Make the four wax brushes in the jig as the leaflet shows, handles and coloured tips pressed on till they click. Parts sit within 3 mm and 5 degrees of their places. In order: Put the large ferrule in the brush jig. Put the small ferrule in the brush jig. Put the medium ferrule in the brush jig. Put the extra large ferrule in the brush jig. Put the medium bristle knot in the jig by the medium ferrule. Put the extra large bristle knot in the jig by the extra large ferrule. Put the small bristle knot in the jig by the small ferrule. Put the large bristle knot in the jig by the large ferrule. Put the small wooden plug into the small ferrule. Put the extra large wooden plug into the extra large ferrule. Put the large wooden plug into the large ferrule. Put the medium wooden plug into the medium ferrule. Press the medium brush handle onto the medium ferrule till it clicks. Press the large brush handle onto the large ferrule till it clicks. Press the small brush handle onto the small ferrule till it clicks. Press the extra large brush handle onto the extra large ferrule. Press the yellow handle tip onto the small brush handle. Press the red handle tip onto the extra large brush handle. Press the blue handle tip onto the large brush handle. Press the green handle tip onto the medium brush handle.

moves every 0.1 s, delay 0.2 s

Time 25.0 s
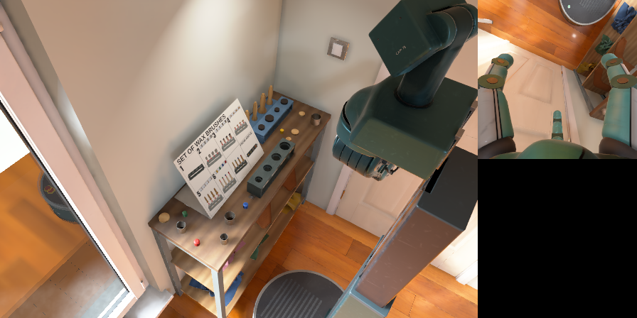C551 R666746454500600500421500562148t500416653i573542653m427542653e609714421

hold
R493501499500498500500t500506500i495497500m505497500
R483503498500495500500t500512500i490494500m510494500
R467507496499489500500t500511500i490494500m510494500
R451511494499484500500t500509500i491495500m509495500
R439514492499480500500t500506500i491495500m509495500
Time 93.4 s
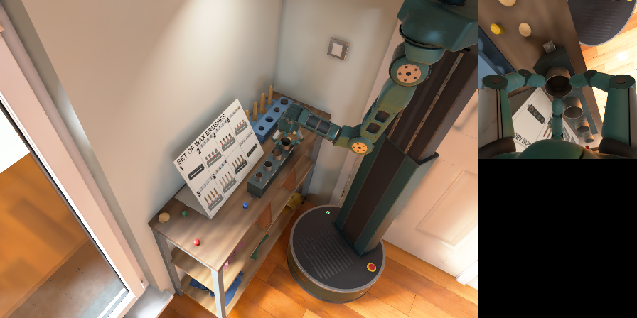C551 R553785510500600500502500400047t500469637i528516637m472516637e613734465

R498477522500499500500
R496476539500498500500
R495476554500498500500
R495478560500498500500
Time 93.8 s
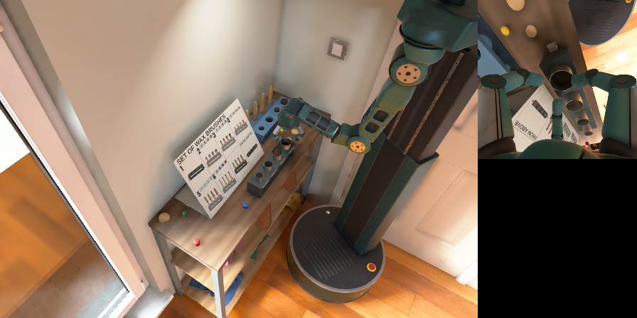C551 R553778516500600500503500400049t500467638i528516638m472516637e609733469

R495479562500498500500
R495479562500498500500
R495477562501498500500
R496477560501498500500
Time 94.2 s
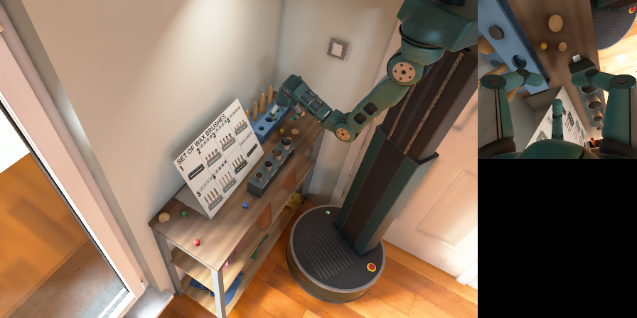C551 R551770537500600499506499400049t500467638i529516638m472516637e601730479

R496479555501498500500
R496483547501498500500
R497492533
R498501520501499501500
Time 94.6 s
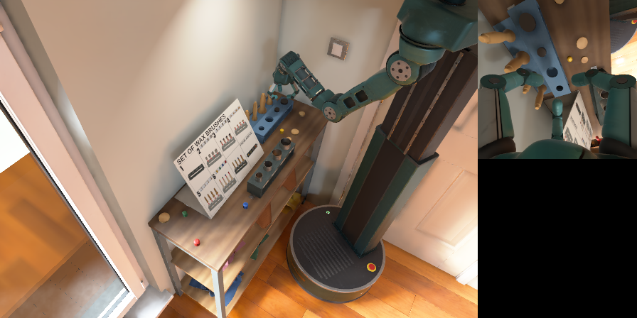C551 R549760564501600499509499400049t500467638i529516638m472516637e591719500

R500504508
hold
hold
hold
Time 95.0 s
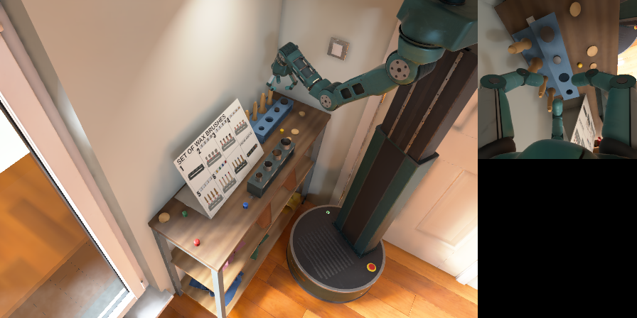C551 R549760572500600500511500401049t500467638i529516638m472516637e590716503

hold
R500504500e500504500
R500511500e500511500
R500519500e500518500
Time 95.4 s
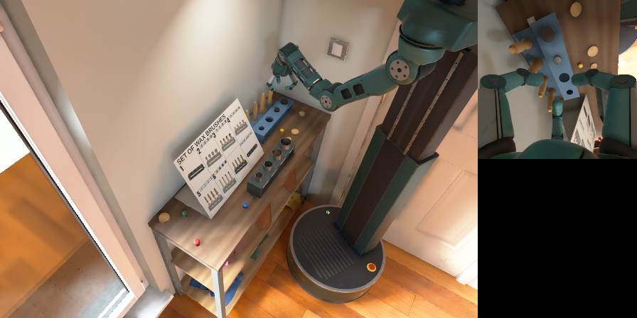C551 R549760572500600500511500401049t500467638i529516638m472516637e590716503

R500525500e500522500
R500527500e500523500
R500525500e500523500
R500523500e500523500
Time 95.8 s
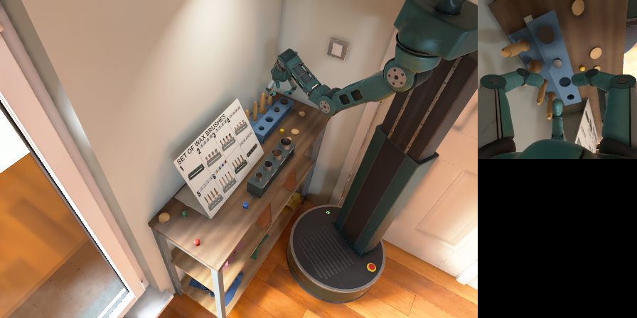C551 R549770572500600500511500401049t500467638i529516638m472516637e591725503

R500521500e500522500
R500521500e500521500
R500521500e500521500
R500521500e500521500
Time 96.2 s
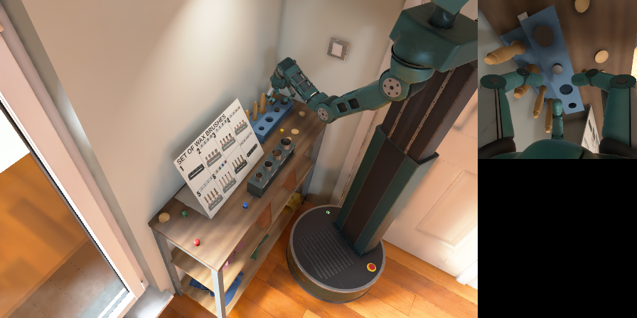C551 R549778572500600500511500401049t500467638i529516638m472516637e591732503

R500519499e500521500
R500515499e499520501
Re499513501
hold
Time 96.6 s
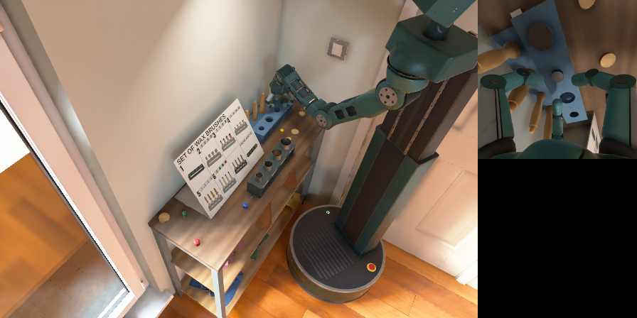C551 R549787572500600500510500401049t500467638i529516638m472516637e591742503

hold
R500501500
hold
R500501500t500502499i498499499m502499500
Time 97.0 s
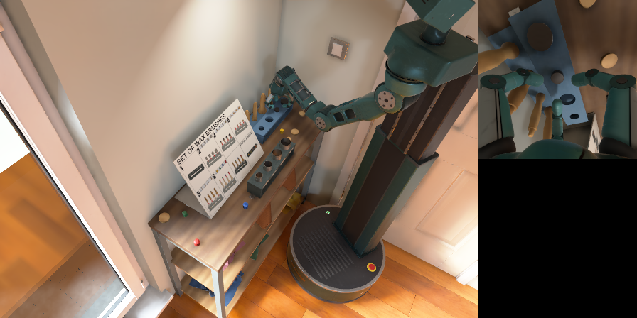C551 R549787572500600500511500401049t500467638i529516638m472516637e590744503

R500506500t500505499i496498499m504498500
R500513500
R501517500i496498500m504498500
R501518500t500502499i499499499m501499499
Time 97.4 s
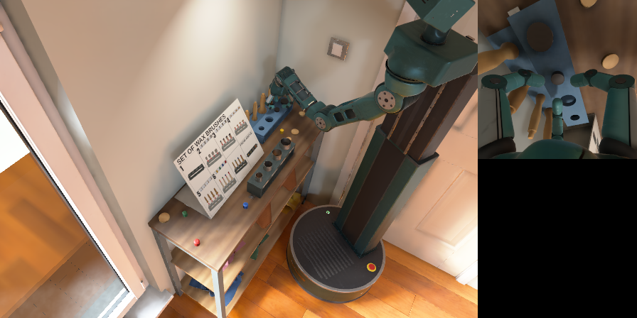C551 R549789572500600500511500401044t500470637i526515637m474515637e590744503

R500516500500500500500t500504499i497498498m503498498
R500512500t500501500i499499500m501500500
R500506500t500501499i497498499m503498499
R500502500500500500500t500504498i493496497m507496497
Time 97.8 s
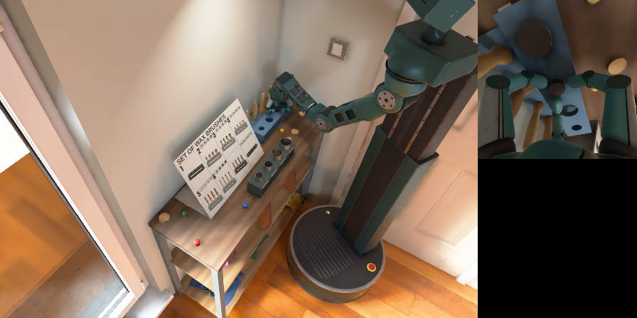C551 R549796572500600500511500401036t500474636i523513636m478513636e591744503

Rt500500501i500500501m499500501
hold
Ri504502502
Rt500502500i498499500m502499500
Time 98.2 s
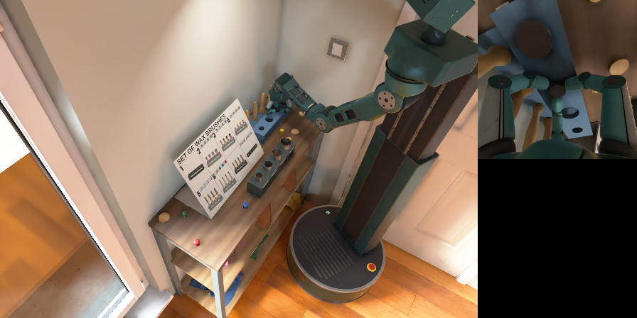C551 R549797572500600500511500401031t500476636i520512635m480511635e591744503

Rt500505500i496498500m504497500
Rt500506500
Ri496498500m504498500
Rt500503500i496498500m504497500
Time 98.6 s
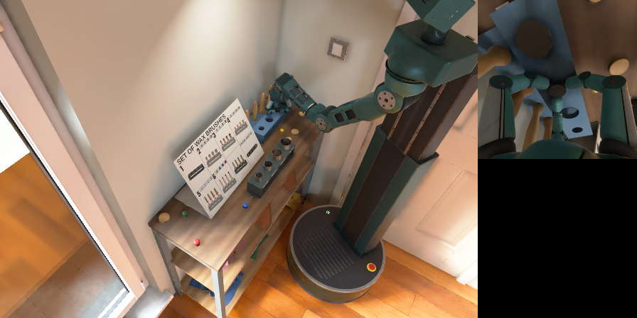C551 R549797572500600500511500401027t500479637i519511636m481511636e591744503

Rt500503500i496497500m504497500
Rt500501498i496498497m504498497
Rt500505496i492495494m508495494
R500500500t500508493i488493490m513493490
R500491500
R500479500t500507495i489493492m511493492
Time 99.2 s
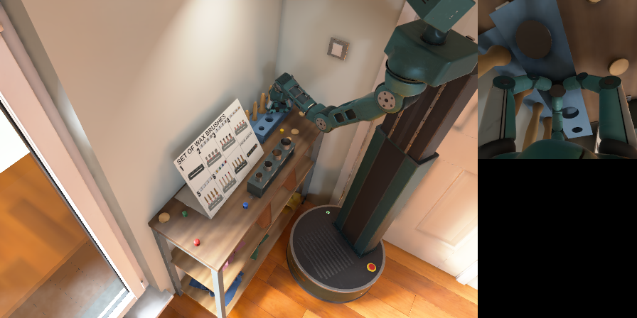C551 R549797572500600500511500401021t500481636i516509636m484509636e591744503

R500465499500499500500t500507496
R499458495500497500500
R494463477500492500500
R489474454500488500500
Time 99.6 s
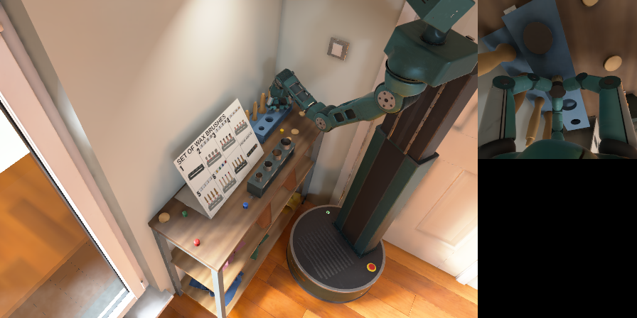C551 R549787572500600500511500401021t500482635i516509635m484509635e590743503

R486485437499486499500
R484489431499487499500
R484491430499488499500
R484492431499488500500
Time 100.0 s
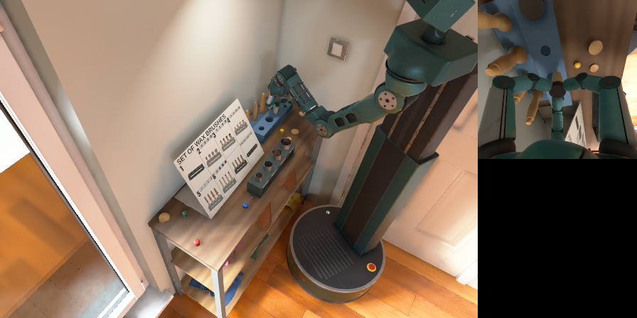C551 R545777556500600501525501403021t500482635i516509635m484509635e590748496

R484492431499487500500
R484492431499486500500
R484492430499486499500
R483492430499487499500
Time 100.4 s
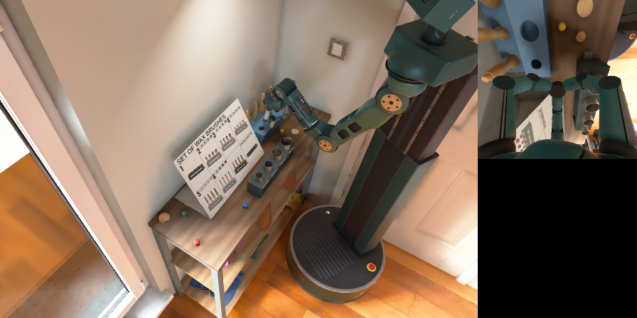C551 R537773525500600501544501410021t500482635i516509635m484509635e591754479

R483492430499487500500
R483492431499487500500
R484491432499488500500
R484491433499489500500
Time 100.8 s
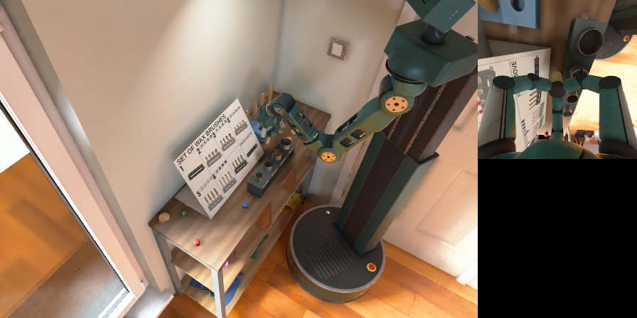C551 R531770500500600501558501419021t500482635i516509635m484509635e590755471

R486493440499489500500
R488497451499490500500
R492501466499491500500
R495505479499492500500
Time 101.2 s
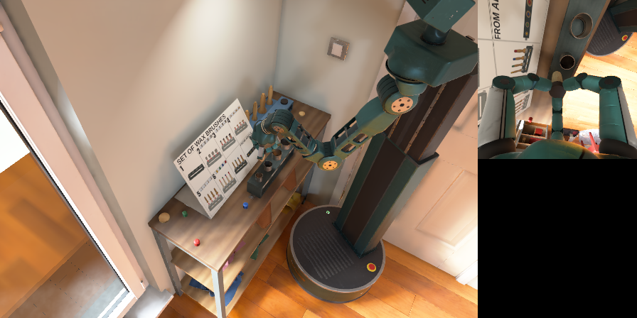C551 R524766471500600501572501431021t500482635i516509635m484509635e585753459

R498508490
R499509497499498500500
hold
R500502500
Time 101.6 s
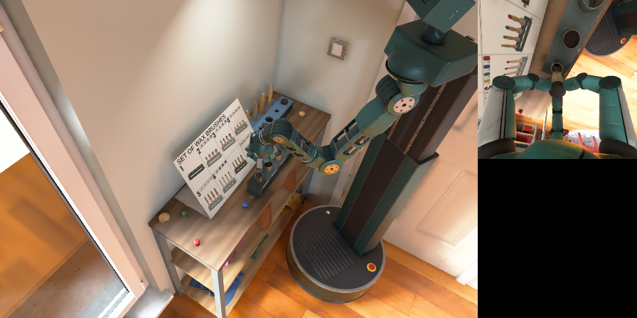C551 R522768463500600500578500437021t500482635i516509635m484509635e586754457

hold
R500500500
hold
R500506500
R500513500
R500518500
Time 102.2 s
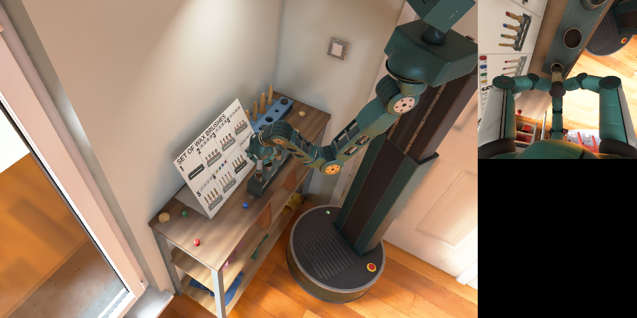C551 R522769463500600500578500437021t500482635i516509635m484509635e587754457

R500519500
R501521500
R501524500
R500524500t500506497i489492492m511492492
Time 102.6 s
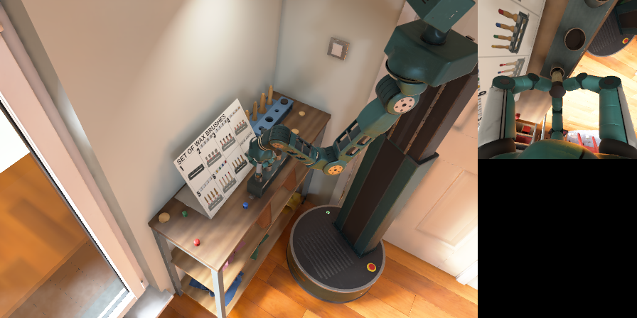C551 R522776463500600500578500437021t500482635i516509635m484509635e590755458

R500521500i489492492m511492492
R500513500i489492492m511492492
Ri489492492m511492492
Ri489492492m511492492
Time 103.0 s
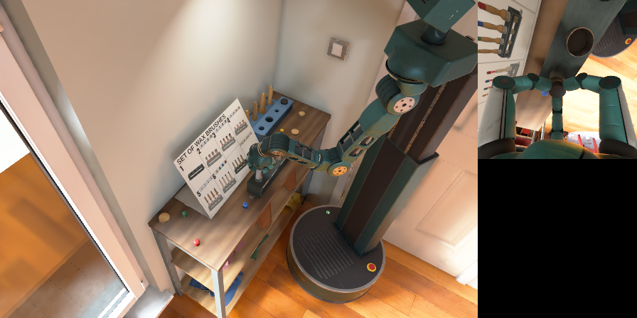C551 R522785463500600500578500437021t500482635i516509635m484509635e594757458

Ri489492492m511492492
Rt500505498i491494494m509494494
R500499500501500500500t500502499i496497498m504497498
Rt500499500i501500500m500500501
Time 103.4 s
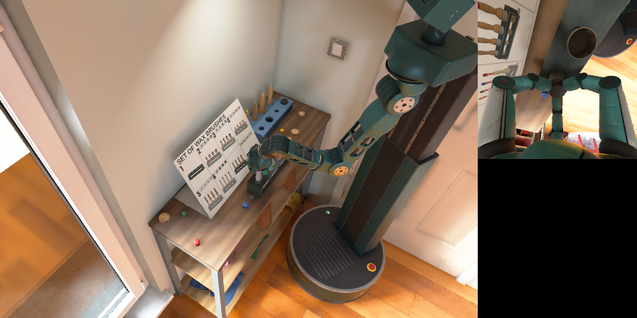C551 R522786463500600500578500437021t500481635i516509635m484509635e595758458

Rm499501500
Rt500498499i501501499m499501499
Rt500498499i502501499m498501499
Rt500495500i504503500m496503499
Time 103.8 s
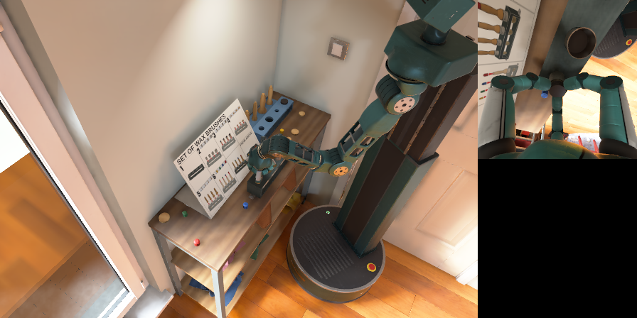C551 R522786463500600501578500437024t500480636i518510636m482510636e595757458

R500498500t500489501i509505500m490506500
R500496500i509505501m491505501
R500490502500502500500
R502485507500506500500
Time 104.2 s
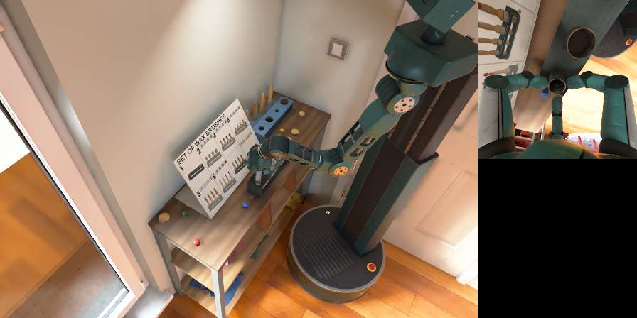C551 R522786463500600501578500437039t500472636i523514635m476514636e595757458

R507485526500511500500
R514491547500515500500
R518497563500516500500
R520501568500515500500
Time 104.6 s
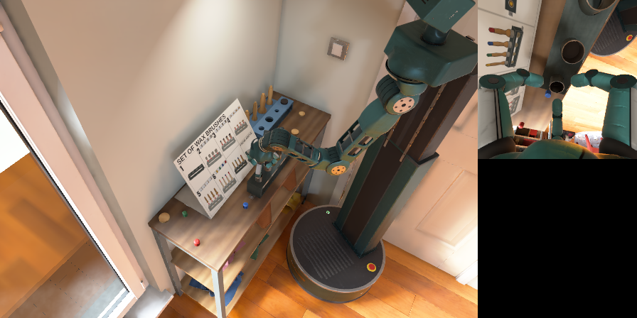C551 R525780473500600500569500427048t500468636i528516636m472516636e593757461

R520503569500515499500
R519503568500516500500
R519502568501516500500
R519502568501516500500
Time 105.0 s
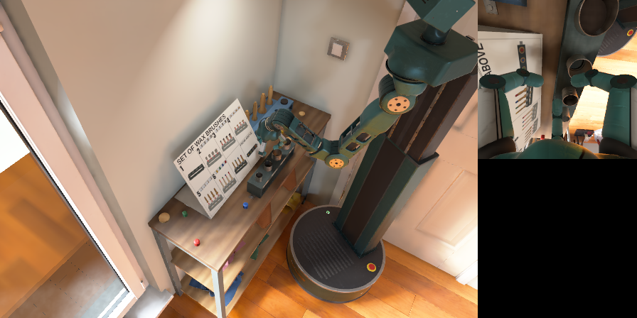C551 R533781501500600499551499414048t500468636i528516636m472516636e596758469

R519502569501517499500
R520502569501517499500
R519502568501517500500
R519503568501516500500
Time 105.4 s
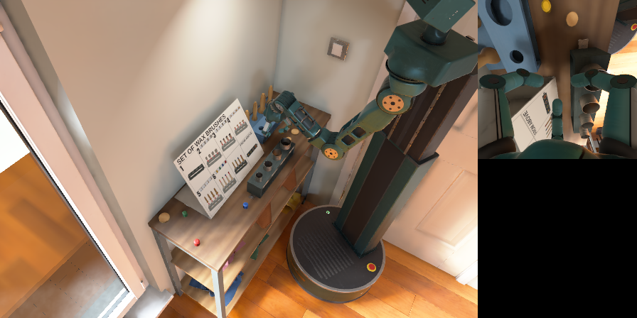C551 R540782525500600499532499405048t500468636i528516636m472516636e595756477

R519503569502516500500
R519502569502516500500
R519502569501515500500
R518502568501515500500
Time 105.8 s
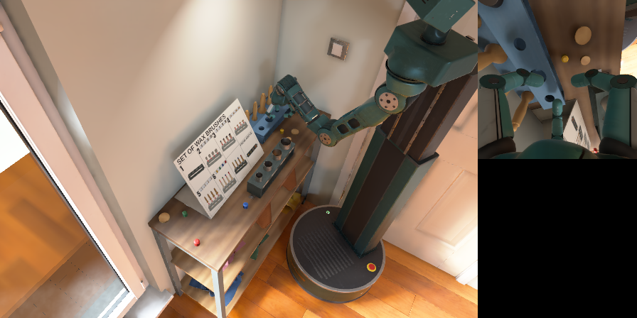C551 R550783556500600499507499400048t500468636i528516636m472516636e593750494

R517504562501515500500
R514506553501514500500
R509508536501512500500
R504509521502510500500
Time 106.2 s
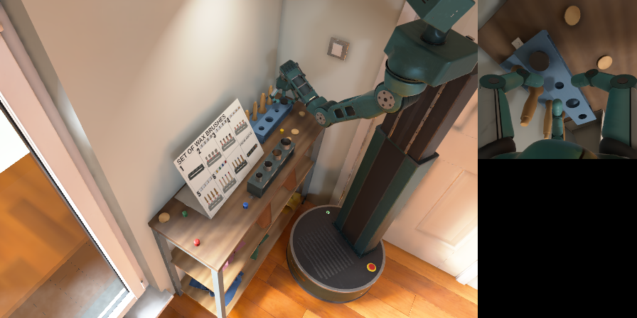C551 R558785582500600499486499401048t500468636i528516636m472516636e591739510

R501506508502506500500
R500502502
hold
hold
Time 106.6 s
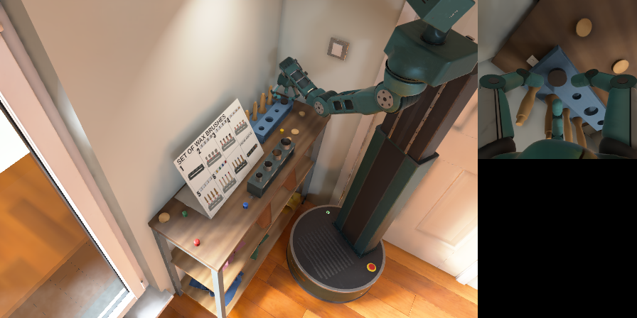C551 R559787587500600500476500403048t500468636i528516636m472516636e590735514

R499507500
R499513500
R500517499
R500517499
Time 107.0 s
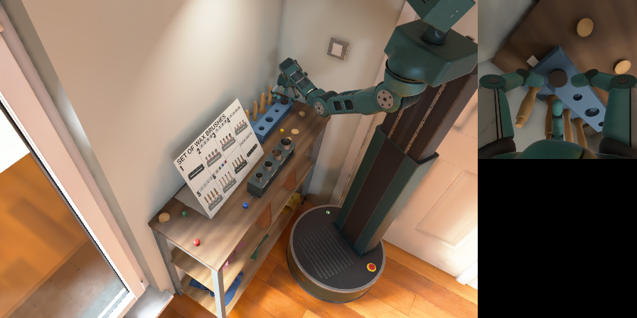C551 R559789587500600500477500403048t500468636i528516636m472516636e590735514

R500515499
R500510500
R500505500
R500502500
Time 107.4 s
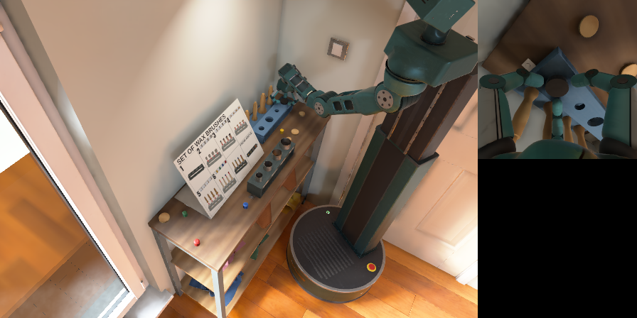C551 R559796587500600500477500403048t500468636i528516636m472516636e590735514

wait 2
Rt500502500i498499500m502499500
Rt500505500i496498500m504498500
hold
Rt500504500i496498500m504498500
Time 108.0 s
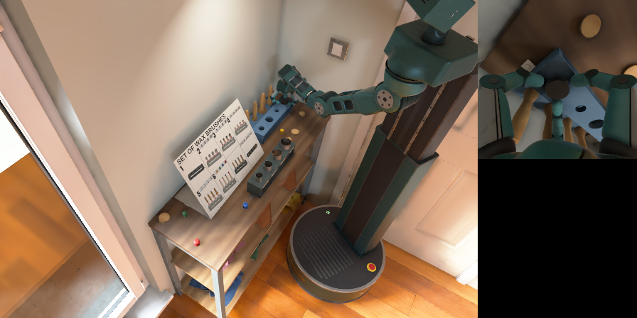C551 R559797587500600500477500403046t500469636i527516636m473516636e590735514

Rt500504500i496498500m504498500
Rt500504500i496498500m504498500
Rt500498500i500500501m504498500
Rt500500499i497499498m503498498
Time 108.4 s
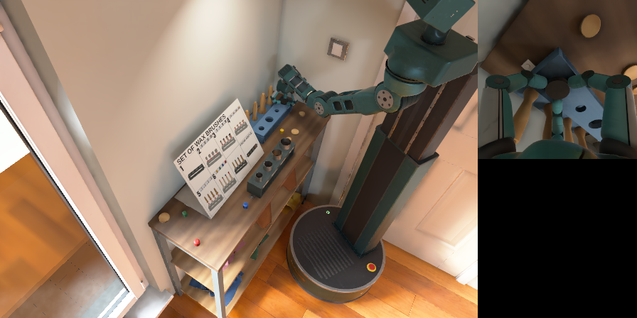C551 R559797587500600500477500403035t500474636i523513636m478513637e590735514

Rt500504497i492496495m507496495
Rt500507496i490494494m508495494
R500498500t500506497i492495495
R500490500i492495496m507496496
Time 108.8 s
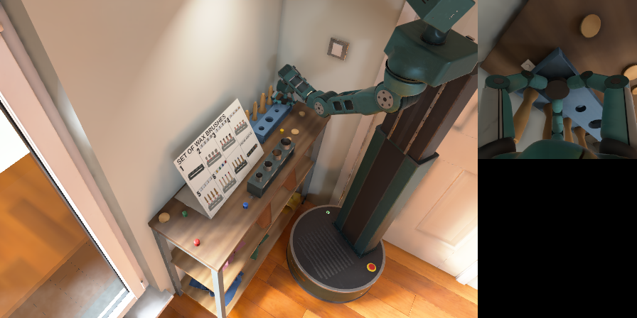C551 R559797587500600500477500403033t500474635i522512635m479512635e590735514

R500480500t500505498
R501468500
R500460496500498500500
R497463480500491500500t500506497i492495495m507495496
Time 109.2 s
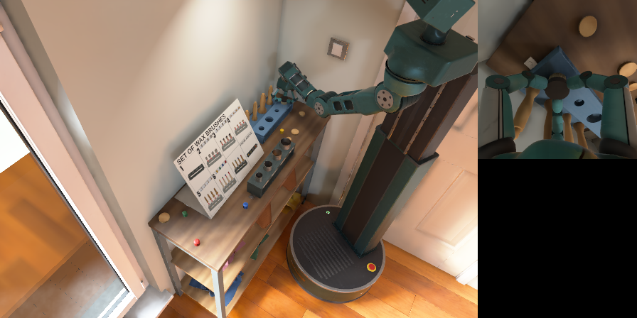C551 R559791587500600500477500403033t500474635i521512635m479512635e590735514

R493473459499483499500t500507497i491494495m509494495
R491482443499480499500t500508496i489493493m510494494
R489487437499481499500i489493493m511493494
R489490434499482500500i489493493m510493494
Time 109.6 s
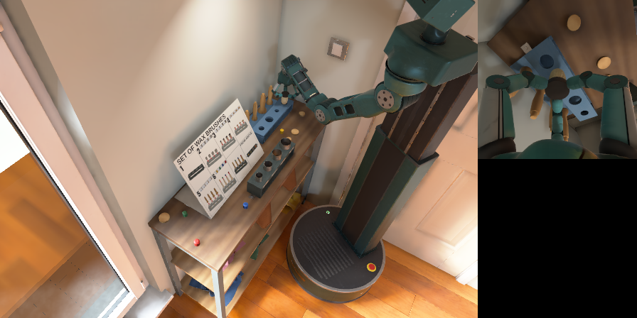C551 R556777574500600501495501400033t500475635i521512635m479512635e591743505

R489490434498482500500i489492493m510493494
R490489434498482499500
R489489434498482499500
R489490434498482499500
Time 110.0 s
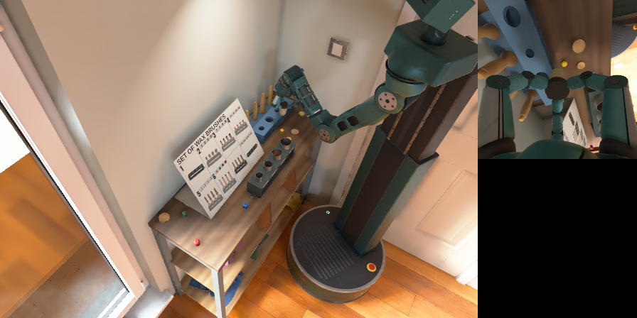C551 R552773550500600501517501402033t500475635i521512635m480512635e593750494

R489490434498482499500
R489490434498482499500i489492493m510493493
R488490434499482500500i489492493m510493493
R489492439499483500500i489492493m510493494
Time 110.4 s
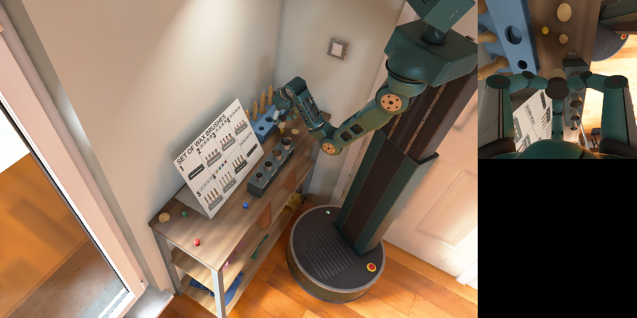C551 R547768520502600500545499410033t500475635i521512635m480512635e595755479

R490494446499484500500i489492493m510493494
R492499459499485500500i489492493m510493494
R494502471499487501500i489492493m510493494
R497505484499490501500i489492493m510493494
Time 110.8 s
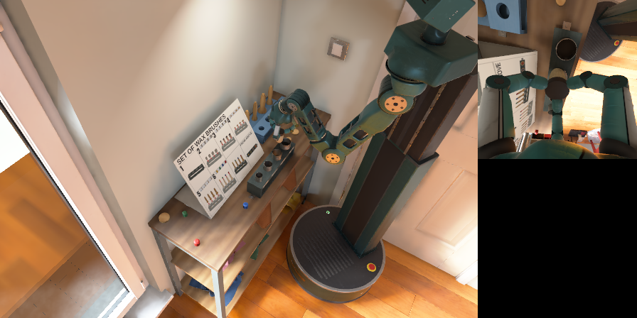C551 R544765500501600500562499421033t500475635i521512635m480512635e595757472

R499507492500493501500i489492493m510493494
R499508497500496501500i489492493m510493494
R499507499i489492493m510493494
R500504500i489492493m510493494
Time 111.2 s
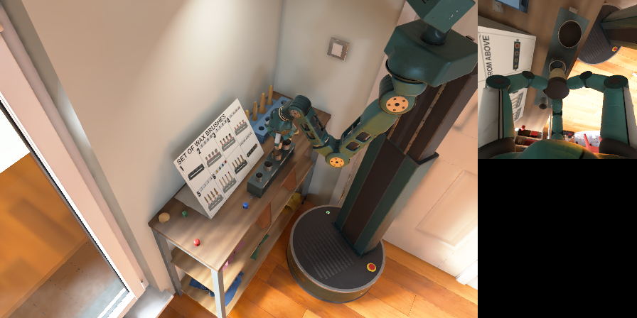C551 R542768494500600501572500430033t500475635i521512635m480512635e597758469

Ri489492493m510493494
R500500500i489491493m510493494
Ri490491493m510493494
R500501500i490491493m510493494
R501507499i490491493m510493494
R501513499i490491493m510492494
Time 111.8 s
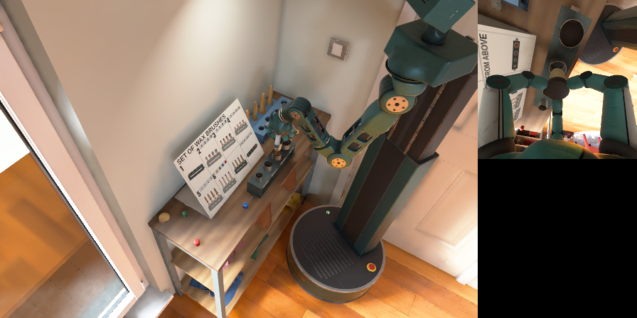C551 R542769494500600500572500431033t500475635i521512635m480512635e599759468

R501517499i490491493m510492494
R500519499i490491493m510492494
R500522500i490491493m510492493
R500524500i490491493m510492493
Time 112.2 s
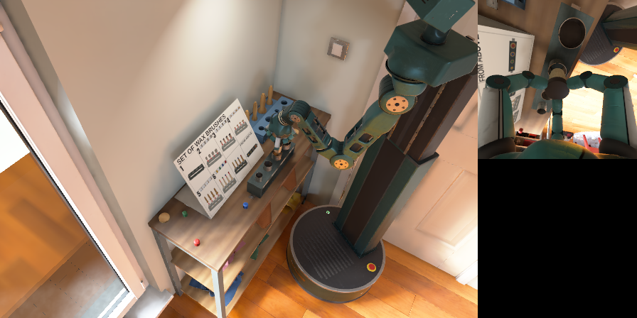C551 R542773494500600500572500431033t500475635i521512635m480512636e602760467

R500524500i490491493m510492493
R500520500i490491493m510492493
R500512500i490491493m510492493
Ri490491493m510492493
